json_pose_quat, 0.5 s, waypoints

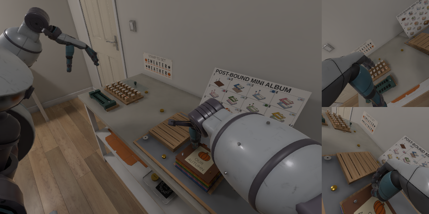R 674 -106 872, 1 2 -100, 82 57 2, 14, tips 20 42 153, 34 76 154, 9 76 154. L 490 526 1084, 0 0 -100, -100 0 0, 119, tips 21 14 152, 30 -130 154, 6 -130 154. Base. Camera 279 -374 1353, 53 65 -55, 76 -65 -3
{"right": {"position": [0.674, -0.106, 0.872], "rotation": [0.002, 0.461, 0.887, 0.012], "gripper": 0.014, "thumb": [0.020, 0.042, 0.153], "index": [0.034, 0.076, 0.154], "middle": [0.009, 0.076, 0.154]}, "left": {"position": [0.490, 0.526, 1.084], "rotation": [0.000, -0.707, 0.707, 0.000], "gripper": 0.119, "thumb": [0.021, 0.014, 0.152], "index": [0.030, -0.130, 0.154], "middle": [0.006, -0.130, 0.154]}, "base": [0.000, 0.000, 0.000]}

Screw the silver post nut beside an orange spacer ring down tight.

{"right": {"position": [0.673, -0.103, 0.872], "rotation": [0.005, 0.784, 0.621, 0.009], "gripper": 0.000, "thumb": [0.026, 0.063, 0.146], "index": [0.032, 0.067, 0.151], "middle": [0.009, 0.065, 0.149]}, "left": {"position": [0.490, 0.527, 1.083]}}
